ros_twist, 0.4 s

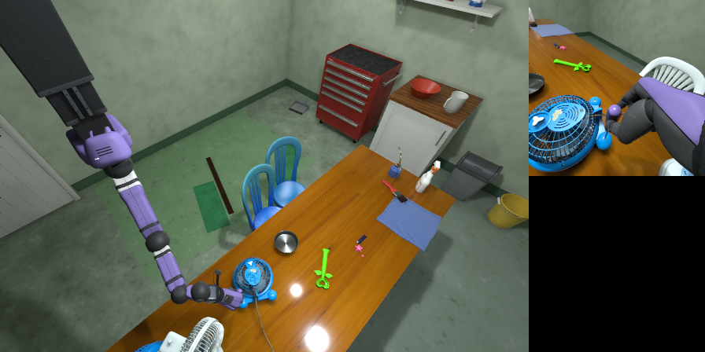R 631 107 988, -19 39 -90, 93 36 -4, 1, tips 16 31 121, 16 63 122, 7 32 70, -8 28 64, -17 31 56. Base. Camera 967 -40 2238, -48 44 -76, 68 73 0

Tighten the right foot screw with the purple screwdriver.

twist: {linear: {x: 0.000, y: -0.002, z: -0.014}, angular: {x: 0.00, y: 0.00, z: 0.00}}
gripper: {position: 0.000}
thumb: {thumb_x: 0.000, thumb_y: 0.000, thumb_z: 0.000}
index: {index_x: 0.000, index_y: 0.000, index_z: 0.000}
middle: {middle_x: 0.000, middle_y: 0.000, middle_z: 0.000}
ring: {ring_x: 0.000, ring_y: 0.000, ring_z: 0.000}
little: {little_x: 0.000, little_y: 0.000, little_z: 0.000}
cmd_vel: {linear: {x: 0.000, y: 0.000}, angular: {z: 0.000}}
